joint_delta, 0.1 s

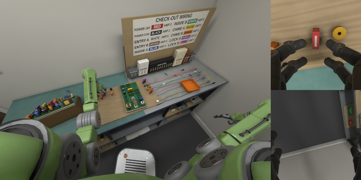R joints 56 -15 88 43 66 -154 -2, 319 -542 126, 0 0 -100, 98 20 0, 126, tips 18 -74 147, 18 74 147, -18 74 147, -18 -74 147. L joints 19 3 60 44 47 -128 -51, 556 355 51, 9 1 -100, -20 98 -1, 33, tips 19 24 147, 18 -24 146, -18 -23 146, -18 24 146. Torso joints 734. Base. Camera 108 6 714, 61 5 -79, 9 -100 0

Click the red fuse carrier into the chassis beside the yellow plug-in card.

Rm500500500 L501501493501495508494493t500494499i500505500m500505500r500495500 B500500500
